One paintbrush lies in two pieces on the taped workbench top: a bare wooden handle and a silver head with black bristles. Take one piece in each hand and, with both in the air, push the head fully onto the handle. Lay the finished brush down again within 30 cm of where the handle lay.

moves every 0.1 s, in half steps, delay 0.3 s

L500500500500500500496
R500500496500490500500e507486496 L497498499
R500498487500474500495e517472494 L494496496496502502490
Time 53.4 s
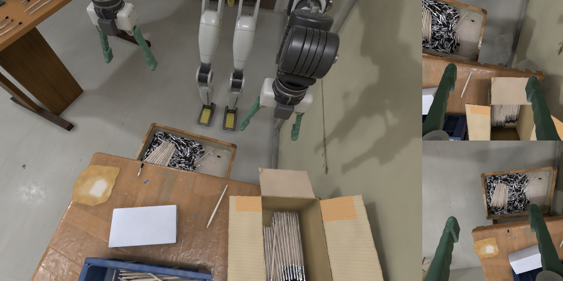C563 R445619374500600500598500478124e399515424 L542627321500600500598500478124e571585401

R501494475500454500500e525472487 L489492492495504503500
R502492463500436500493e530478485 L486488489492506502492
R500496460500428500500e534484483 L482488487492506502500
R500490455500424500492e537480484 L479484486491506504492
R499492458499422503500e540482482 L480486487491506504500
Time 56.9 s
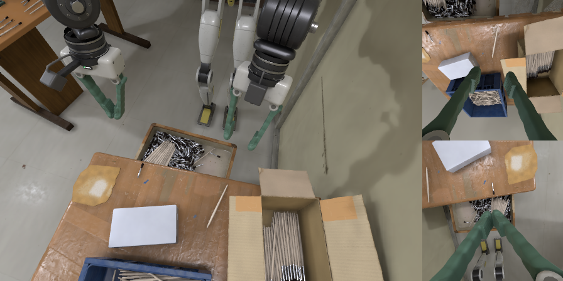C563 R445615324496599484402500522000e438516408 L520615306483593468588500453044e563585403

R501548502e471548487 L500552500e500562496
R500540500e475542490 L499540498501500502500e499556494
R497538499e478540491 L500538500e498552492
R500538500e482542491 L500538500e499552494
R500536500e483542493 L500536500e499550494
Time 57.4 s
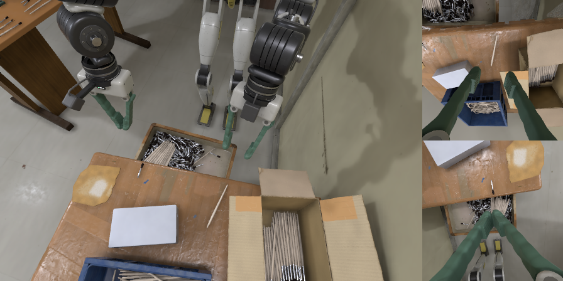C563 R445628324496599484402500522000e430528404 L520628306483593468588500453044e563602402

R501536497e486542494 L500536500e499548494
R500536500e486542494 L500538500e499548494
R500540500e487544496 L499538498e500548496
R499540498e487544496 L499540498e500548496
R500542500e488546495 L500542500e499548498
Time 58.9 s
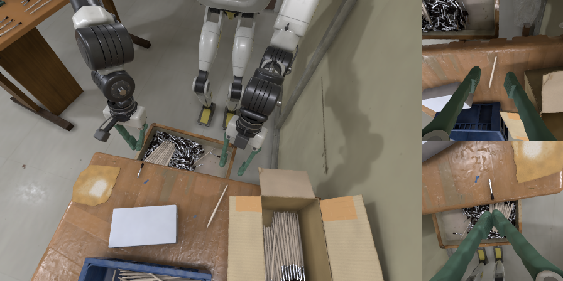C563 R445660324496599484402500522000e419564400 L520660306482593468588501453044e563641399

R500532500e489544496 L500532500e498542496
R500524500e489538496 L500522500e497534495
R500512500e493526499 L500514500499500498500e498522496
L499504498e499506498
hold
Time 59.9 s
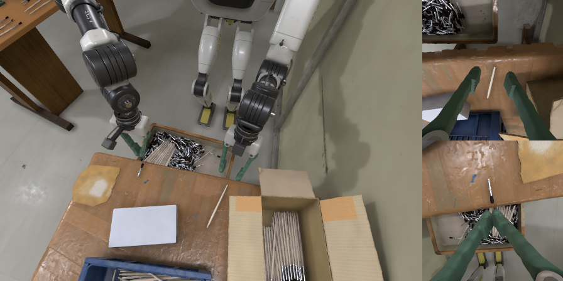C563 R445670324496599483402500522000e415579399 L520670305483593467588500453044e562655397

R494530470506500499500e556498483 L480522452485500510500
R491534460508500498500e584506476 L474524439480500510460
R493532463506500499500e587520477 L476524443480500510500
R492530470504500500500e583532483 L481518454484498508500
R492526475504500500500e589542489 L483516462486498507500
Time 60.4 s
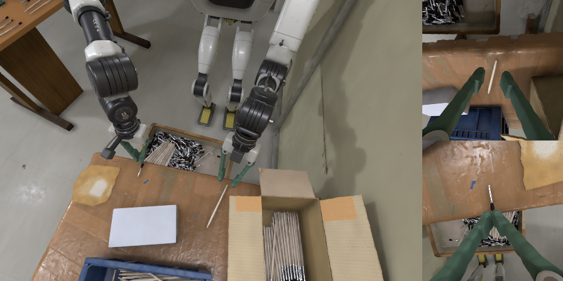C563 R443675319497599487402500522000e422579396 L516673298478589460588500453022e562655397

R497520481e569540495 L482514464489500505500
R501516488500498500500e535528498 L484514468
R497516495e512518501 L487508473
R497512499e504512500 L489506483
hold
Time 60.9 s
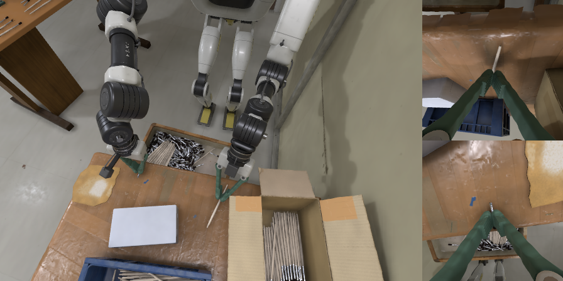C563 R442682313498600492402500521000e445588392 L511678286473582450589500454000e562654396

L499500498
R500502500
hold
hold
R500504500
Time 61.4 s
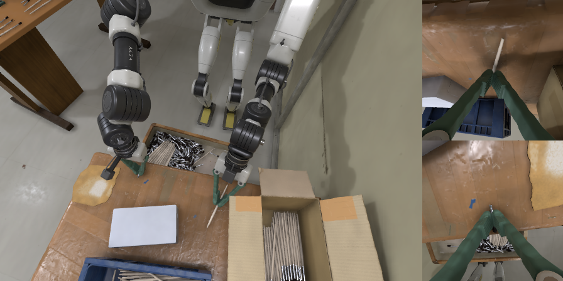C563 R442683312498600491402500521000e446590392 L509679283473582449589500454000e561652394

R500506500
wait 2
R502508508 L499508498
R504508516 L499512498
R504508522502500499500 L499514498
R504506525504500498500 L500514500
R505506524
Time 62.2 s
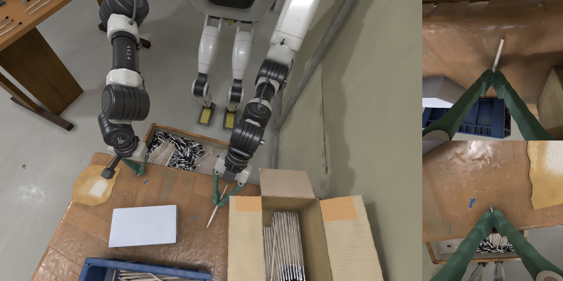C563 R442683313498600491402500521000e445590392 L509680283473582449589500454000e561652394

R504504522
R504498518502500499500 L499502498
R502492513504500498510
R504492518506500499513
R505496529508500498518
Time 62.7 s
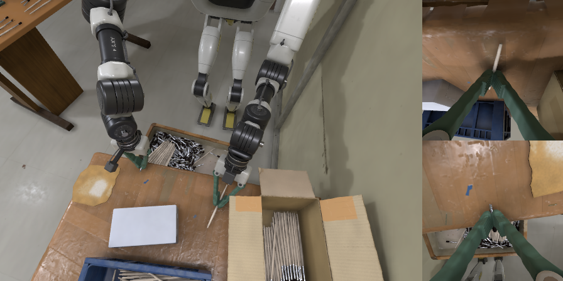C563 R443683318498600492402500521000e434585393 L509682283473582449589500454000e562652394

R506502535508500498500
R505506533508500498500
R505514520
R502518508
R501512502
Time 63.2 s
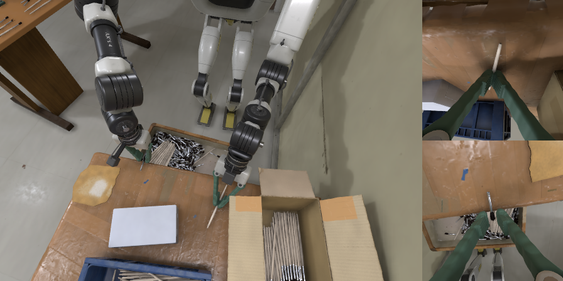C563 R445683325500600498402500521018e430584394 L509682283473582449589500454000e562652394

hold
hold
hold
R500500500500498500500 L500502500
R499498503503496501500 L500504500
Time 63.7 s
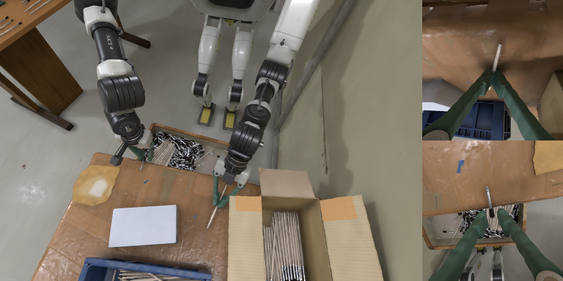C563 R445685327500600499402500521018e429585394 L509682283473582449589500454000e562652394

hold
R500500500500498500500
hold
hold
R500500500500500500482 L500504504
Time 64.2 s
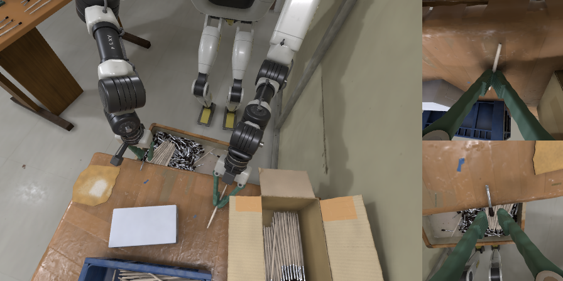C563 R445685327500600501402500519018e430585394 L509682283473582449589500454000e562652394

L500504509
L497506517505500497500
L493506526511500495500
L487506533516500492500
L484506535518500491500
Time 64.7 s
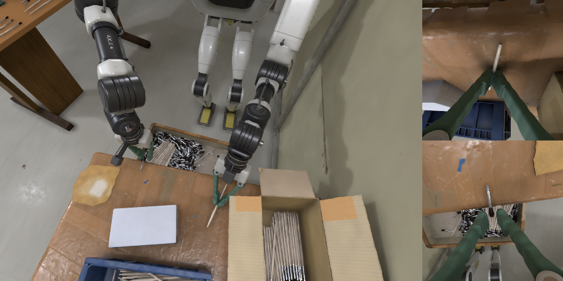C563 R445685327500600500402500519009e429585394 L509682284473582449589500454000e562653395

L484506535520500490500
L484506535520500490500
L481506534518500491500
L479506533518502491500
L479506533518500491500
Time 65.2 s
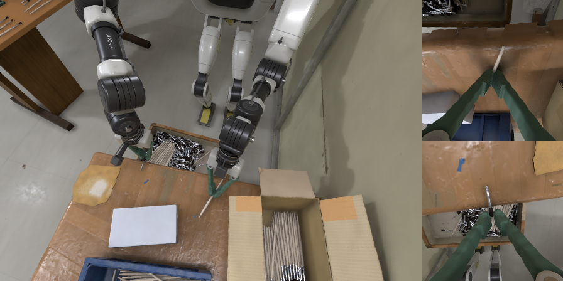C563 R445685327500600500402500519005e429585394 L506682292480590462589500454000e559650393

L480506532516500492500
L481506530514500493500
L484504526513500494500
L487504520509500496500
L493502513505500497500
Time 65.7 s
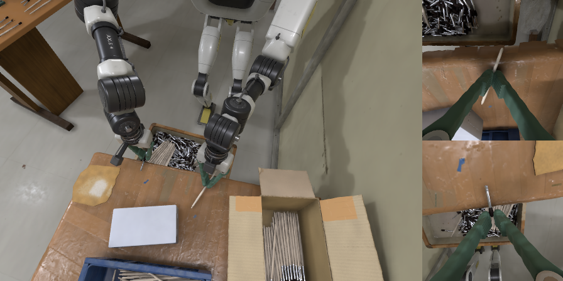C563 R445685327500600500402500519005e429585394 L501683301487596476588500453000e554644390

hold
hold
L499502498
hold
R500500500 L499500498
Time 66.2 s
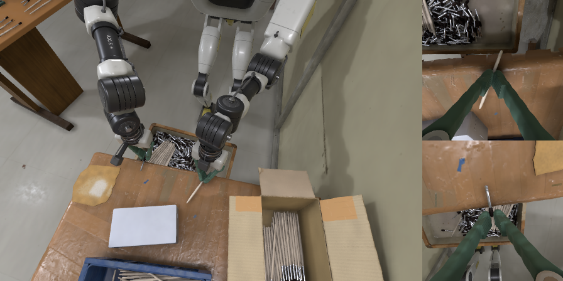C563 R445685327500600500402500519005e429585394 L499683305490598481588500453000e551641390

R502492504 L495492494502504499500
R503484510 L491486487504508498510
R507474523499502494500 L485488479506512495509
R514468538499504485500 L480498474508514494500
R514462547498506479500 L480502474508514494500
R520460557498506474500 L487508487504510496500
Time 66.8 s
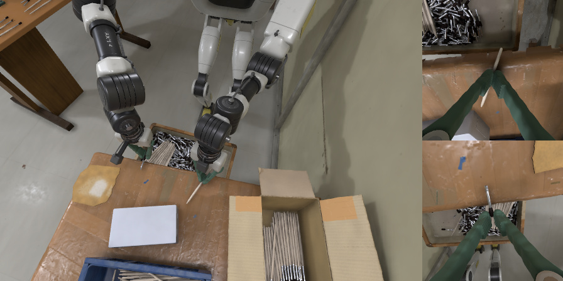C563 R445683328500600500402500519005e427583395 L498682303491598483587500451000e550638388

R524456566497508468500 L496512496
R528456578497508463500 L500512500498512501500
R530458586498508461500 L500504500498524501500
R532462591497510459500 L500502500500530500500
R533468593496510457500 L500500500503532501500
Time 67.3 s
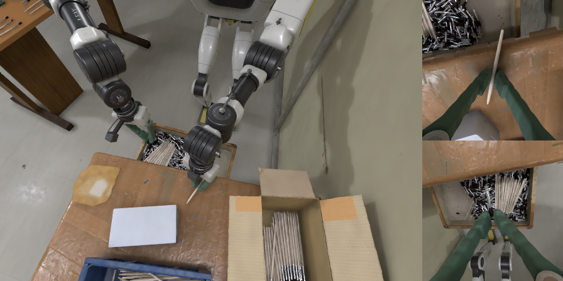C563 R450673341518598496405519524005e401580405 L494683299494599490582499443008e545623381

R533476593497510454500 L499500503503538501500
R534482595497508454500 L496500504503542501500
R534484595496508457500 L494502505502546499500
R531486594496510457500 L494502505501552497500
R527490580497508463500 L495502507497554495500
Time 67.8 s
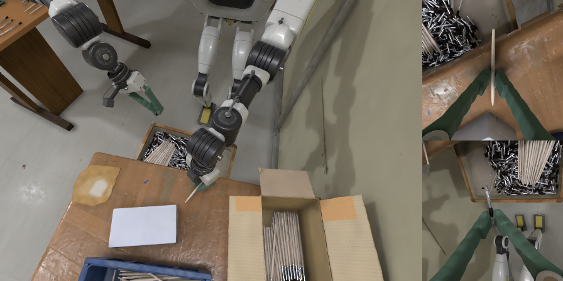C563 R459664365551585488420552530005e373590430 L494684299491599492563500422008e546621380

R522494561496506470500 L496502509494552492500
R513498534498502483500 L497504508494552492500
R504500512501500493500 L497504508496552496500
L499504507498554496500
L500504509498554496500
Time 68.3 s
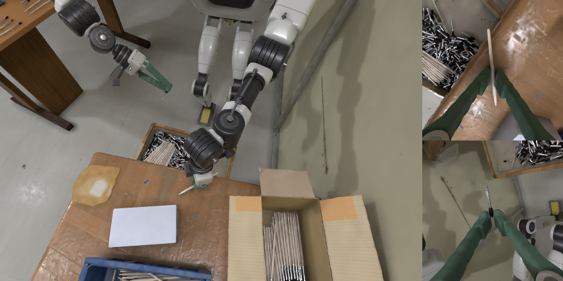C563 R466660387574564480444576533005e359601458 L493683301492600495521497402008e547615377

L501504511496554496500
L503504510496552496500
L504506509498552496500
L504506509498554496500
L504506509496554497500
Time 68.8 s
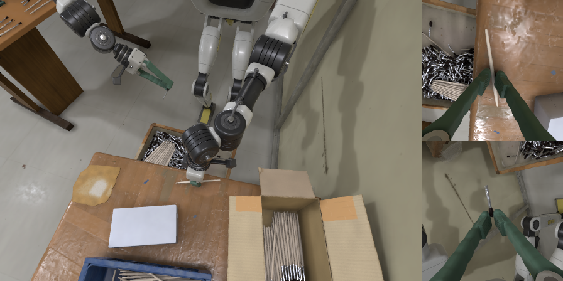C563 R467660388576562481446577533005e359601460 L492683303494600494472492404008e547614376

L506506508496554497500
L506506508497554495500
L508506507497552495500
L508506507498552496500
L510506506498554496500
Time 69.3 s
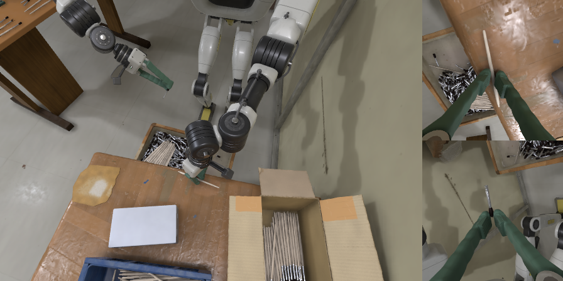C563 R467660388576562481446577533005e359601460 L493683305493600493429490430008e549613375

L512508505499554494500
L512508505501554493500
L513510503501552493500e498484496
L513512503501552493500e500500500
L513512500502546495500e503506501
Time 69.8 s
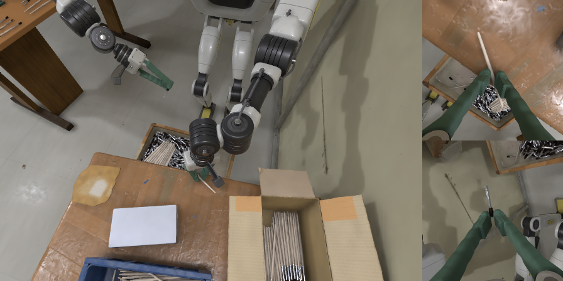C563 R467660388576562480446577533005e359601460 L494683307493600494404492473008e550610373

L511512499502534495500
L510502497502510495500
L507490496501486497500
L503488496499482498500
hold
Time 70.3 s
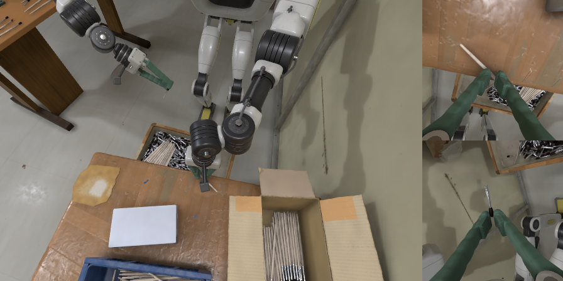C563 R467660388576562480446577533005e359601460 L496683308496600497401496516008e550606373

hold
hold
L499488498
L493474499498500505507
L462462496491500522500
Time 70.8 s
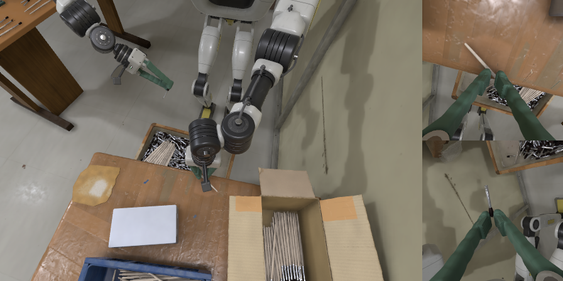C563 R467660388576562481446577533005e359601460 L497681307497600497400498509008e550606373

L434460493486500538513
L416460493481500547500
L419464494481500547500
L447478497488500530500e513548512
L479490499e513502496
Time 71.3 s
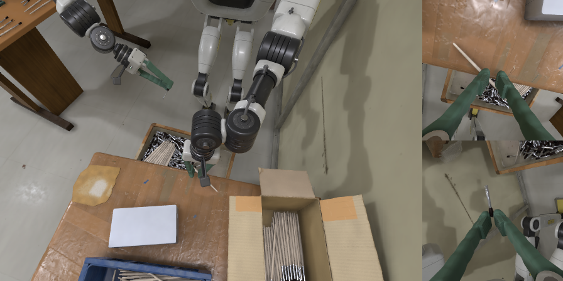C563 R467660388576562480446577533005e359601460 L489674306483598491402483509016e551609373

L497498499499500503500e515480486
Le517478485
Le513480487
Le511476486
Le511474486
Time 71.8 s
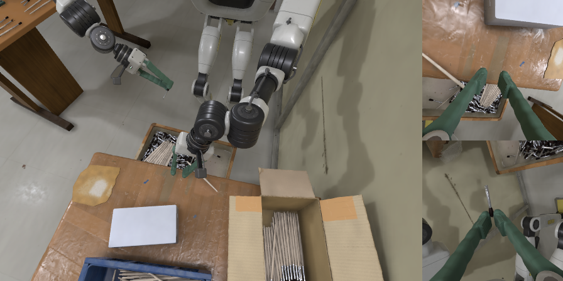C563 R467660388576562481446577533005e359601460 L478668306462591482408463511021e554618374

Le512476487
L500500500e508476489
Le508476489
Le509478491
Le507480492
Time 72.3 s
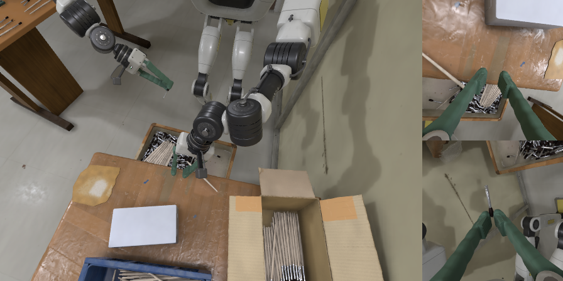C563 R467660388576562481446577533005e359601460 L478669306461590482408463511021e558612371

Le507478492
Le507478492
Le507478492
hold
Le506480495
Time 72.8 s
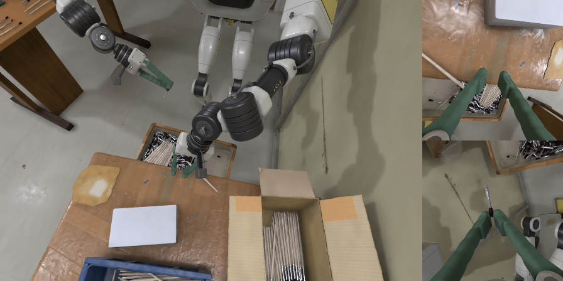C563 R467660388576562481446577533005e359601460 L478669306461591482408463511021e560606368

Le510474493
Le508476494
Le506480495
Le506478495
Le506478495
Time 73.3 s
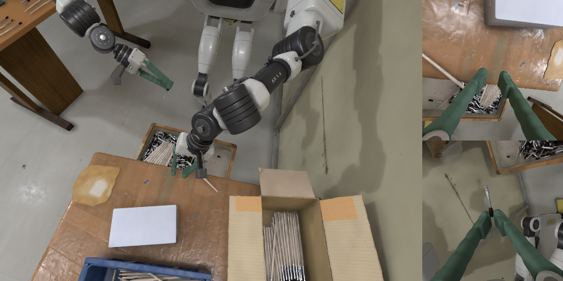C563 R467660388576562480446577533005e359601460 L478669305461590482408463512021e562601367

Le504478496
Le504476496
Le505476497
L490494503499502507500e519482493
L463482512496504524500e552506487
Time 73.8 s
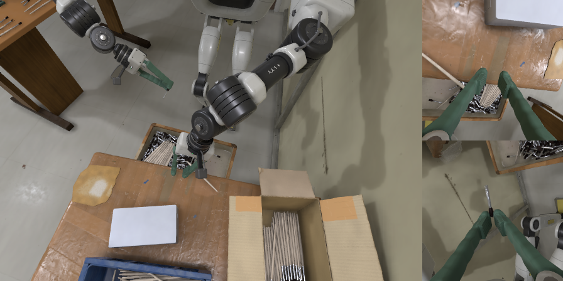C563 R467660388576562481446577533005e359601460 L478669306461591482408463511021e564595365

L445472523496506536500
L451468558504512540500
L467468595519522538500
L488474618530528532500
L501478627535530525500
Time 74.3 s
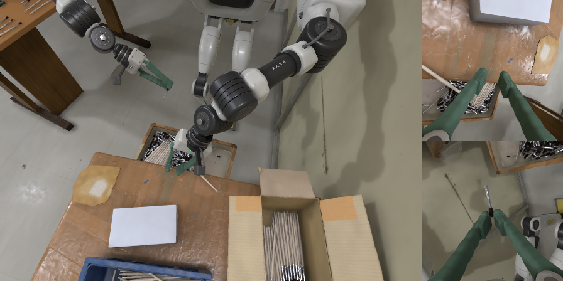C563 R467660388576562480446577533005e359601460 L471666308449584482414451515021e572594363

L509482630537532520500
L511484629537534520500
L512484631537534520500
L511482629538534519500
L505486625535532516500
